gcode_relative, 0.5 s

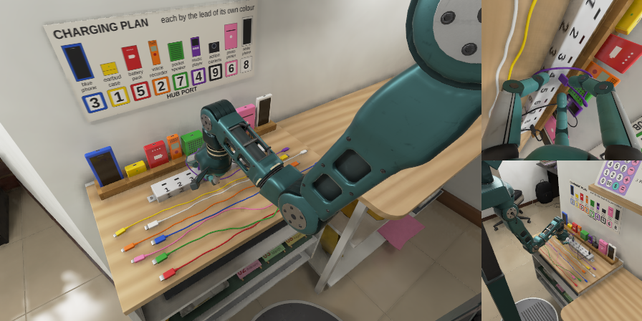R 535 61 66, 66 3 -75, 75 -2 66, 34, tips 0 -33 155, 19 11 152, -19 11 152. Base. Camera 10 283 592, 61 -42 -67, -55 -83 1

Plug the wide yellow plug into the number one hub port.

G91 G1 X-34.9 Y-22.8 Z39.6 A-16.6 B-3.6 C15.1 S27.8
M100 (thumb) 0.0 14.3 -3.0
